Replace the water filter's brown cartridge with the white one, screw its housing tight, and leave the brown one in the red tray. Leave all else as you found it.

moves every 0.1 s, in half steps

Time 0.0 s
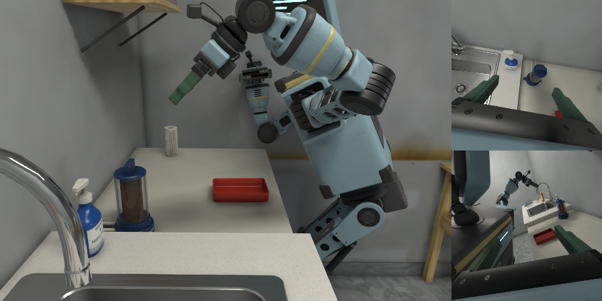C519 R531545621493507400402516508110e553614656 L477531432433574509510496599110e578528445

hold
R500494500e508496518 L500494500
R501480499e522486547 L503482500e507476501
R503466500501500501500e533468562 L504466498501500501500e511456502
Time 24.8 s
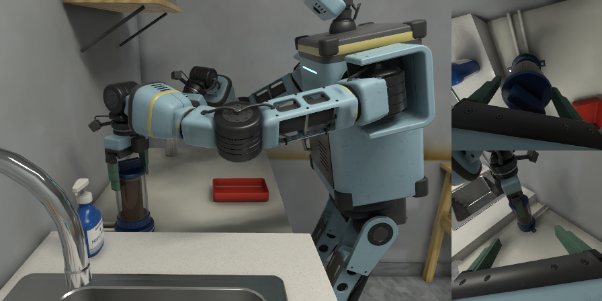C519 R459569500458562434416500554110e517575592 L440591459500600500553500585100e507547422

L500500500500612502500
L498500500498610502500e498496502
L500500500498610500500
L500500502500610500500
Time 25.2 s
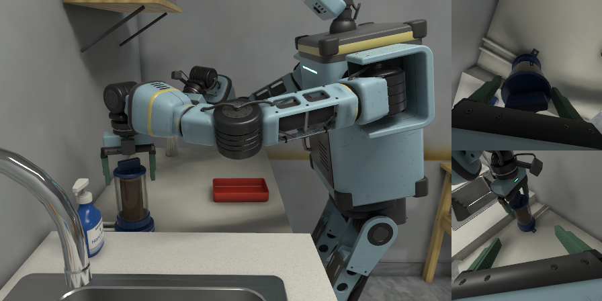C519 R459569500458562434416500554110e517575592 L440591459500600500598500519100e506545422

L500500500500610502500
L500500498500608502500
L500498500500588500500
L500500500500564500460
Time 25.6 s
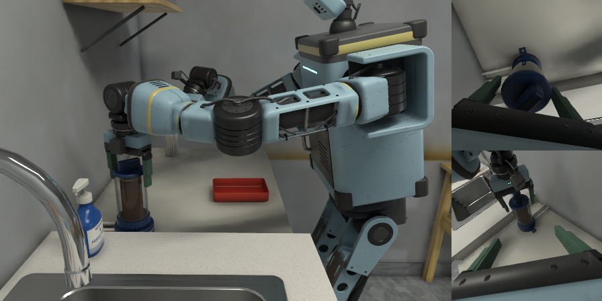C519 R459569500458562434416500554110e517575592 L439591458500600500587500450100e506543421

L498500502500534500460
L498500502500510500460
L498500502500500500460
L500500502500496500490
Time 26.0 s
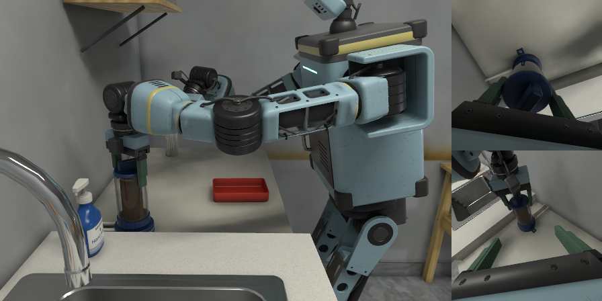C519 R459569500458562434416500554110e517575592 L439591459500600500582500442081e506543421

L500500502500478500490
L500500502500454500490
L500500502500428500500
L500500502500408498500
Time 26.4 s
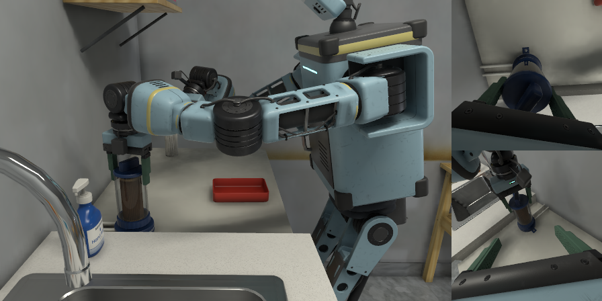C519 R459569500458562434416500554110e517575592 L439591459500600500598500479081e506543421

L500500502500398498500
L500500502502394498500e499514506
L500500502502394498500
L500500502502396498500
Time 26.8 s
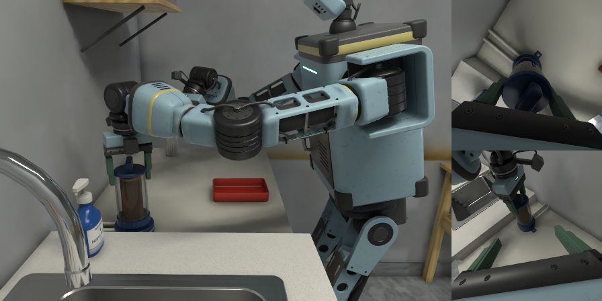C519 R459569500458562434416500554110e517575592 L439591459499600499584501554081e506546421

L500500502502396498500
L500500502504396497500
L500500502504396497500
L500500502504396497500
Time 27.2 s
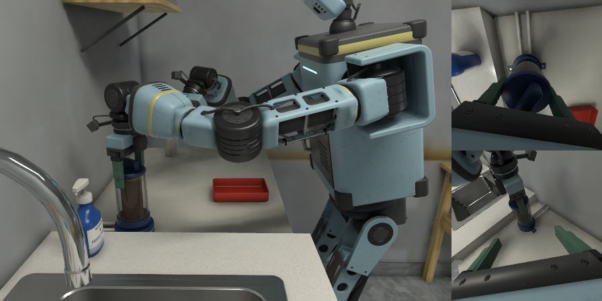C519 R459569500458562434416500554110e517575592 L439591459499600498522502598081e506547422

L500500502504396497500
L500500502504396497500
L498500502504396499500
L498498500504394499500
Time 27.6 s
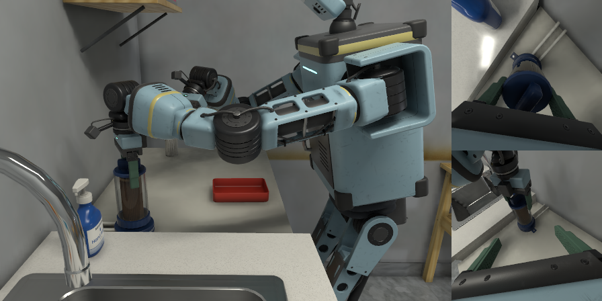C519 R459569500458562434416500554110e517575592 L439591459500600498447502585081e506549424

L498498500504396501500e503518506
L498498500504396501500
L498498500502396502500
L498498500502394502500
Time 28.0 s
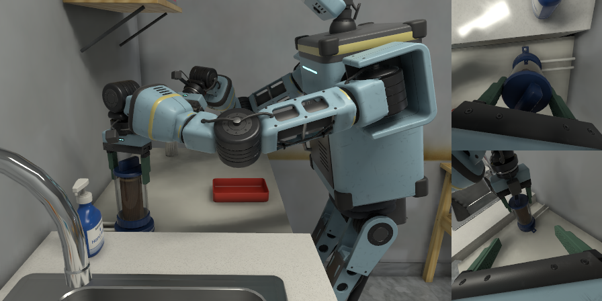C519 R459569500458562434416500554110e517575592 L439591459501600499403501523081e507551426

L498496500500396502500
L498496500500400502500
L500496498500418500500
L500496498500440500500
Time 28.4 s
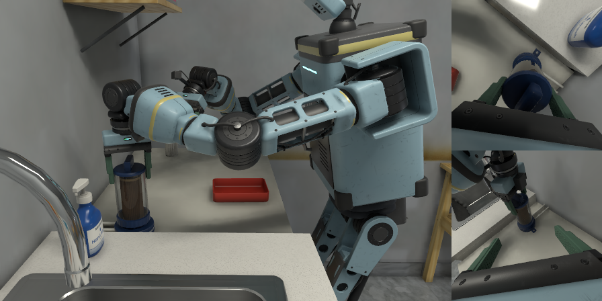C519 R459569500458562434416500554110e517575592 L439590459500600500409500457081e507553427

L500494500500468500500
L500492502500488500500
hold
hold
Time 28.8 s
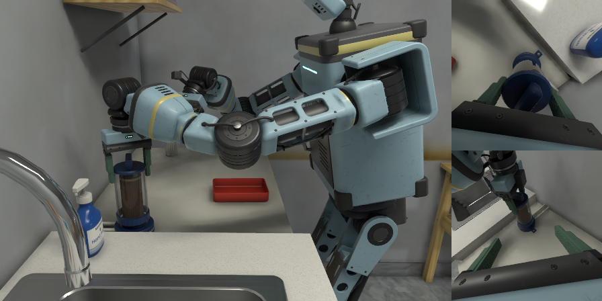C519 R459569500458562434416500554110e517575592 L439589459500600500414500449082e507553427

hold
hold
hold
hold
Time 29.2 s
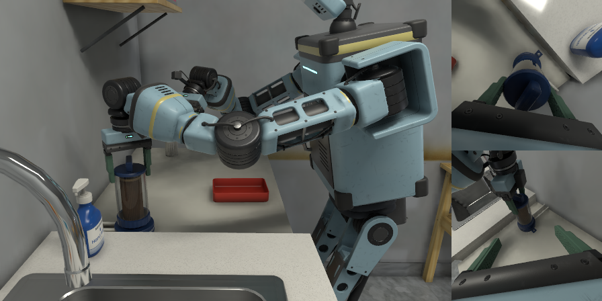C519 R459569500458562434416500554110e517575592 L439589459500600500414500449081e507553427

L500484498500500500460
L500464498500500500490
L500436500500500500490
R504496497 L500404500502500502490
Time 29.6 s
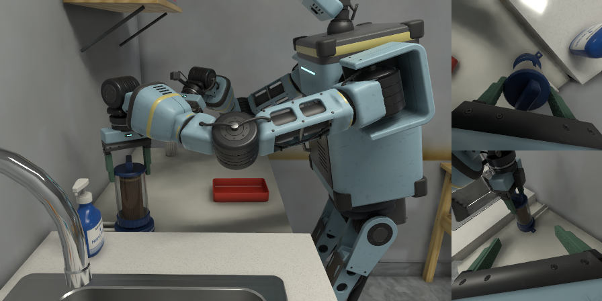C519 R458569500458562434416500554110e517575592 L439583459501600500414500449081e506553427

R501500484 L498366500
R490518467 L504402501500502498500e488428502
R474526443 L498408498e488418492
R465524425500498500500 L499404492e498414488
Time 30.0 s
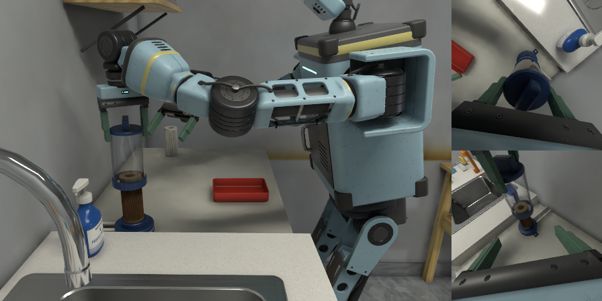C519 R455572491458562434416500554110e515575586 L439559458500600500414500449081e504535427

R467528414 L512424476e507434470
R467526414 L525446453e517456444
R467534414 L535476429e529474418
R466532421500498500500 L540490414500500500500e540478402
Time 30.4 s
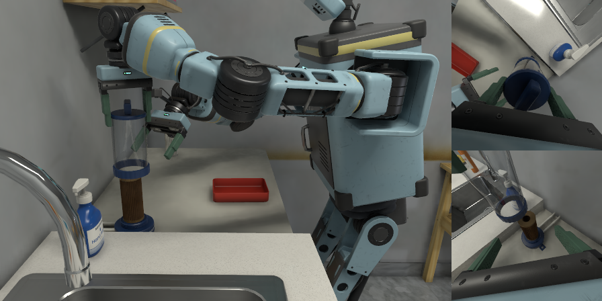C519 R448579473459562433415500553110e512573570 L445550447500600500414500449081e507525416

R474528440 L544498409e550476400
R483524462 L543500416500500500500e552474412
R491508483498500502500 L534496437e544474436
R497502494 L523498458e532480460
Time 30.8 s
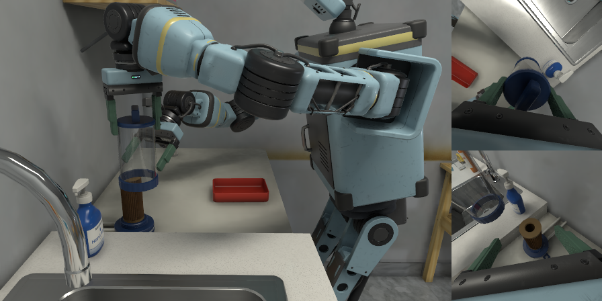C519 R444583465459562433415500552110e512571561 L453550431500600500414500449081e517519397

L510500478e515490481
hold
L500500500
hold
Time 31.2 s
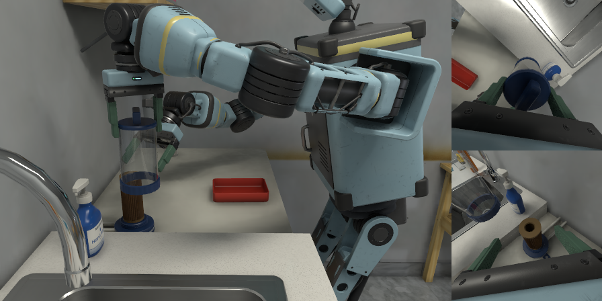C519 R444583465459562433415500552110e512571561 L454550429500600500414500449081e519518395

R500498502
hold
hold
R500500502
hold
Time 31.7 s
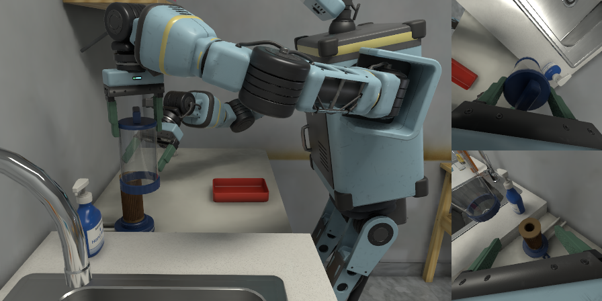C519 R444583466459562433415500552110e512571561 L454550429500600500414500449081e519518395

hold
hold
R493512493
R484526487500500500492
R478540477
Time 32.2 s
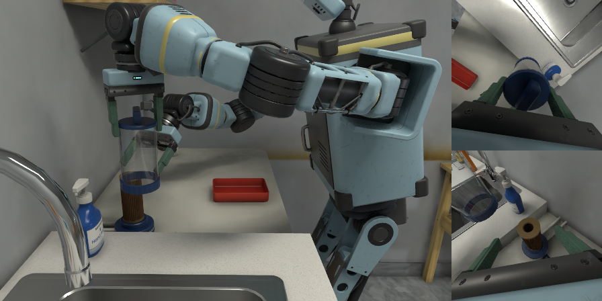C519 R443586465459562433415500552109e512571559 L454550429500600500414500449081e519518395

R475548472500500500478
R474548468
R478542467500500500489
R483536472
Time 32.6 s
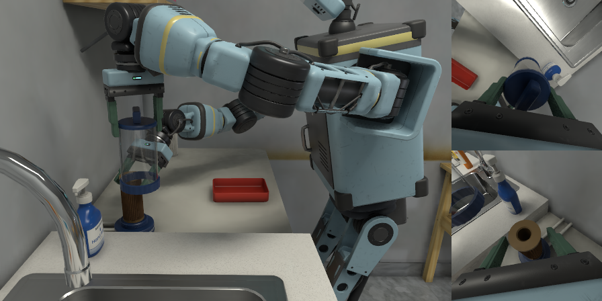C519 R437596458460562433414500552077e513569550 L454550429500600500414500449081e519518395

R488530480
R492516489
hold
hold
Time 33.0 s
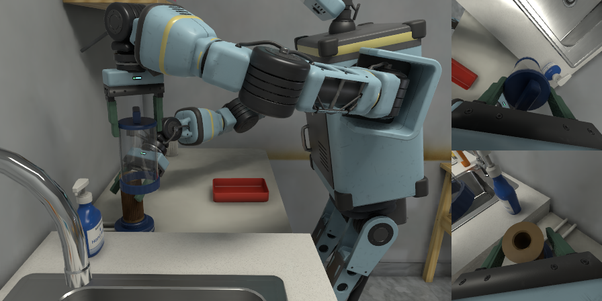C519 R435600455459562433414500552077e514567545 L454550429500600500414500449081e519518395

R500500502500502500460
R500500500500502500460
R500500500500500500460
R500498500500500500460
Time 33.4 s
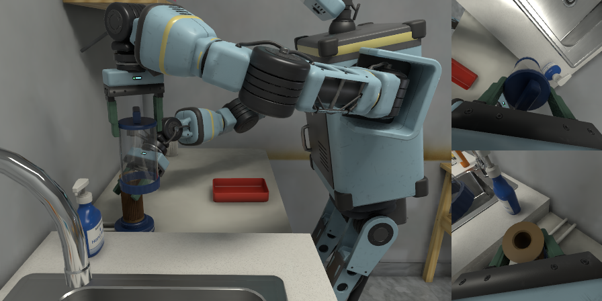C519 R435600455459562433415500552054e514567545 L454550429500600500414500449081e519518395

R500500500500500500490
R502500500500500500490
R502500500500500500490
hold
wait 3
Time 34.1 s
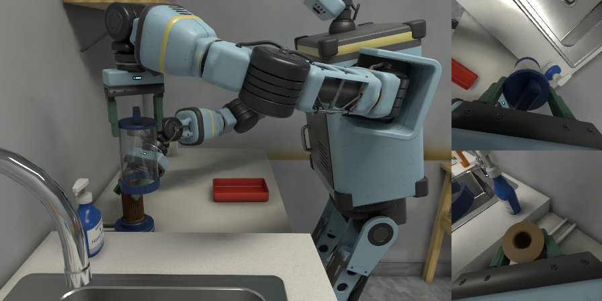C519 R436600455459562433415500552053e514567545 L454550429500600500414500449081e519518395

R500484500
R500466502
R507452507500498500500
R519454517500494500500
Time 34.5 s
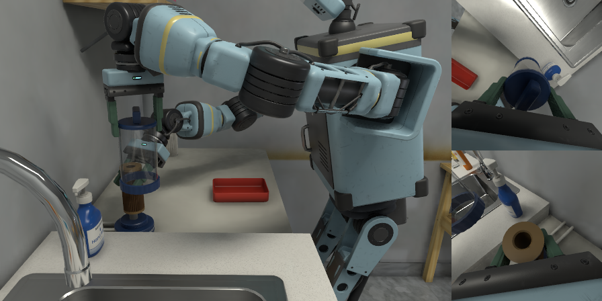C519 R437592456460562433414500552053e513566547 L454550429500600500414500449081e519518395

R541468538500492500500e501530557
R561484559500490500500
R575498571500488500500
R581506573500486500500
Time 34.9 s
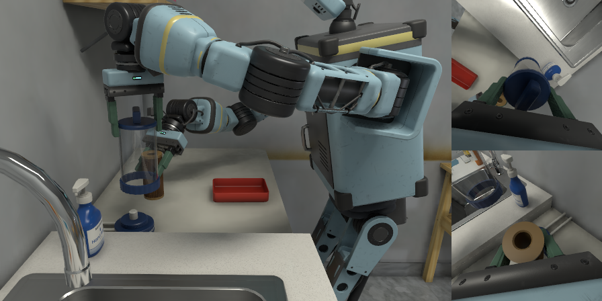C519 R450589469464562430411500545053e514575563 L454550429500600500414500449081e519518395

R583508573500488500500
R585508573500488498500
R585508573500488498500
R583508573500488500500
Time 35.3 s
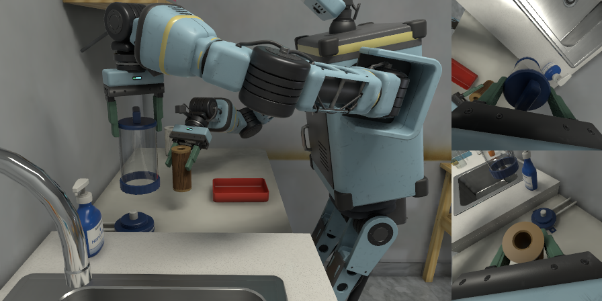C519 R468591484470562427407500538053e521583583 L454550429500600500414500449081e519518395

R585508573500490500500
R585506571500490498500
R587506569500490498500
R587506569500490500500
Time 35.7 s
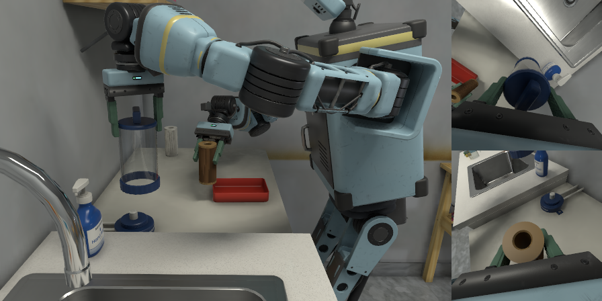C519 R487592500475562425405500531053e532587602 L454550429500600500414500449081e519518395

R585508569500490500500
R580512564500492498500
R561518547500494498500
R540522530500496500500
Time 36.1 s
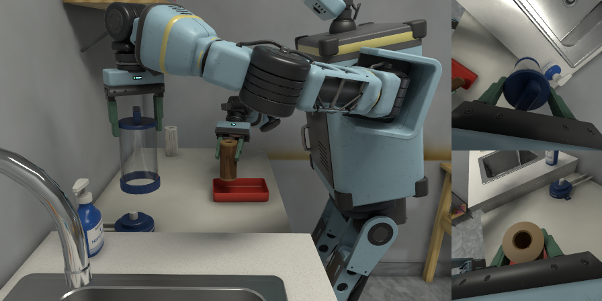C519 R502595512479562424404500526053e544587617 L454550429500600500414500449081e519518395

R519516515
hold
hold
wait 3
R498500498
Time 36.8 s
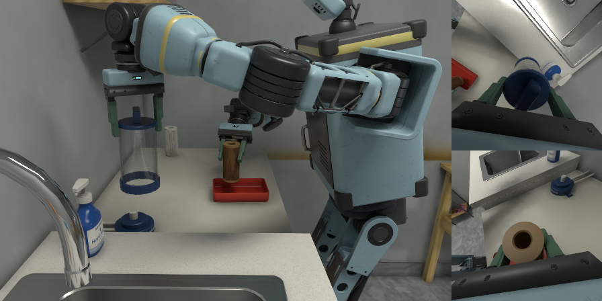C519 R503597513480562424403500526053e547587620 L454550429500600500414500449081e519518395

hold
hold
hold
R502516500
R502536502
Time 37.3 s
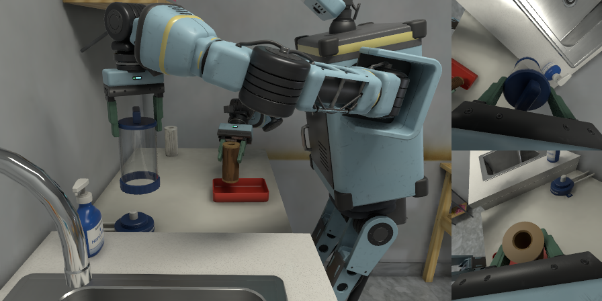C519 R503598513480562424403500526053e548587620 L454550429500600500414500449081e519518395

R502550502
R500554502
R500544502
R500530502
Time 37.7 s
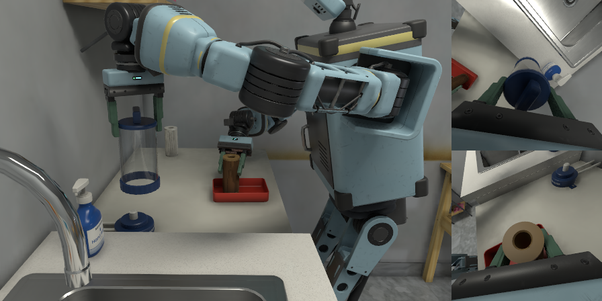C519 R503609513480562424403500526053e552590620 L454550429500600500414500449081e519518395

R500514500
R500510500500500500500
hold
hold
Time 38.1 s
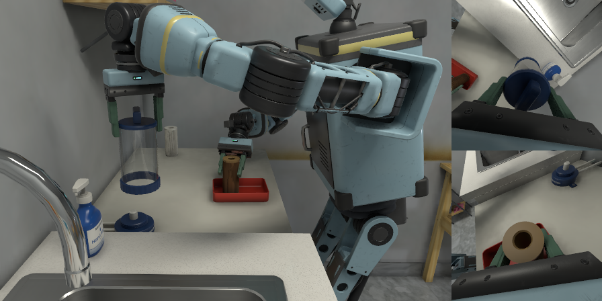C519 R503609513480562424403500526053e552590620 L454550429500600500414500449081e519518395

R500510500500500500540
R500508500500500500540
R500502500498500500540
R500494502
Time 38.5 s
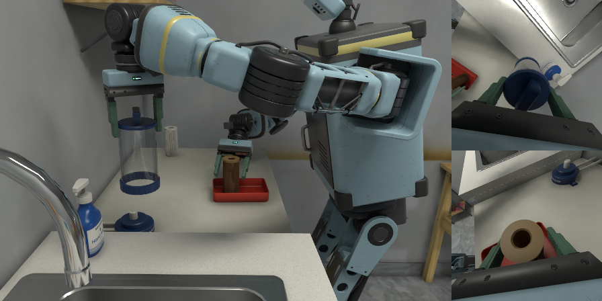C519 R503610513480562424403500526087e553590620 L454550429500600500414500449081e519518395

R504484513
R507468527
R511452543
R515442552
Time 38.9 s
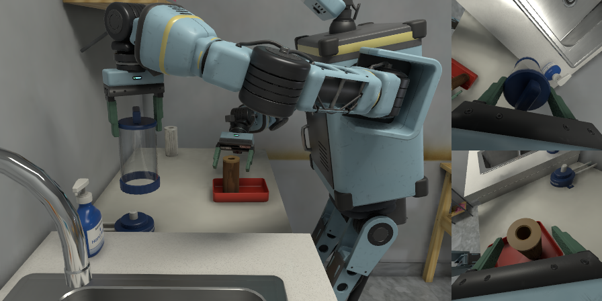C519 R505604518480561424403500526099e554586625 L454550429500600500414500449081e519518395

R513442555
R507448552500504500500
R489466553500512500500
R469486558500520500500
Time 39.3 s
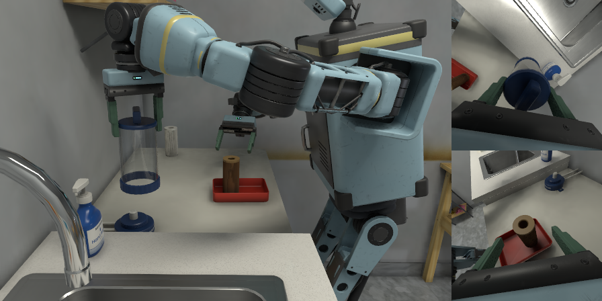C519 R505593530476561425405500530099e558576636 L454550429500600500414500449081e519518395

R447502572500528500500
R433506584500534500507
R430506591500536500500
R431506595500538500507
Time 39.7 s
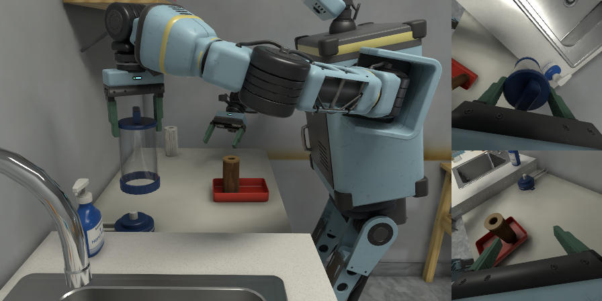C519 R492594548460562432414500551106e565568643 L454550429500600500414500449081e519518395

R433504596500538500500
R435500596500538502500
R437498598500538502500
R440498599500536500500
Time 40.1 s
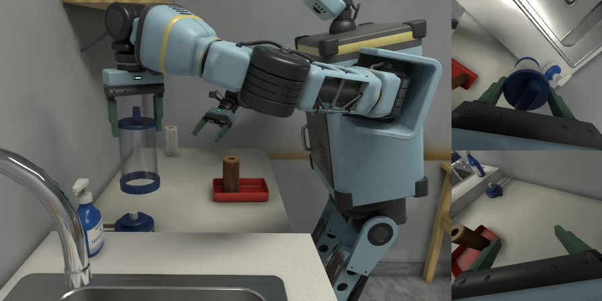C519 R478594569442561446432500573110e570561647 L454550429500600500414500449081e519518395

R440498601500536500500
R440496601500538502500
R442496601500538502500
R442496601500538500500e498498500
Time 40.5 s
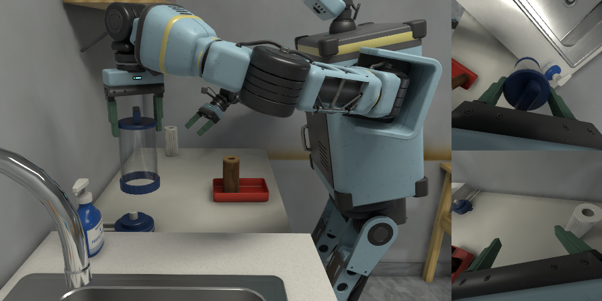C519 R466593591429561464454500589110e572558649 L454550429500600500414500449081e519518395

R443500597500536500500e491506495
R442500591500534502500
R453506571500528500500
R465508546500520500500
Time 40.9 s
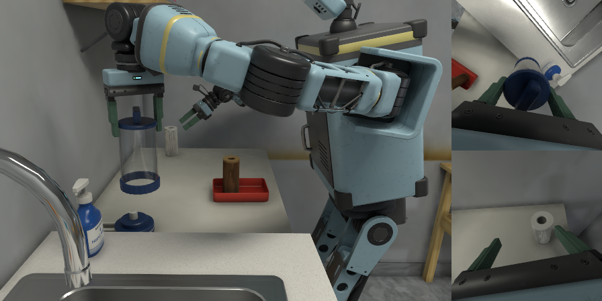C519 R454593610422560482477500597110e569561647 L454550429500600500414500449081e519518395

R481506521500512500500
hold
hold
hold
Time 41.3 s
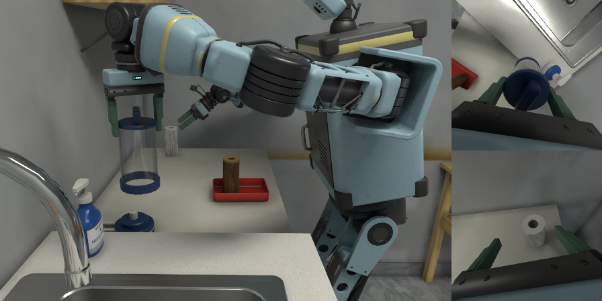C519 R452594613421560486483500598110e567563646 L454550429500600500414500449081e519518395

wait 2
R489510506
R476522512500500500493
R462536515
R453544512500500500484
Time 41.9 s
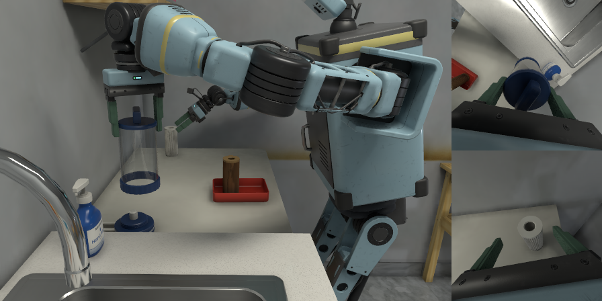C519 R447598615422560486483500598103e564567643 L454550429500600500414500449081e519518395

R452546504
R459544497500500502488
R467536495
R475528496500500500500
